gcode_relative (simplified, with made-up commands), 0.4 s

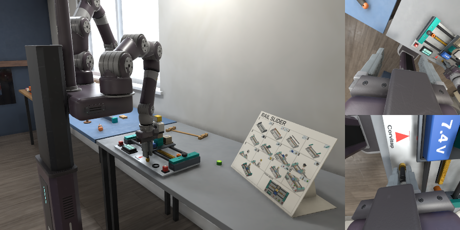R 259 -71 56, 0 0 -100, 99 10 0, 18. L 303 352 351, 0 0 -100, 34 -94 0, 85. Base. Camera -410 -1140 567, 59 77 -24, 79 -61 -1

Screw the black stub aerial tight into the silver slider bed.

T1 G91 G1 X0.3 Y0.0 Z-0.1 A-0.1 B0.3 C45.1 S18.4
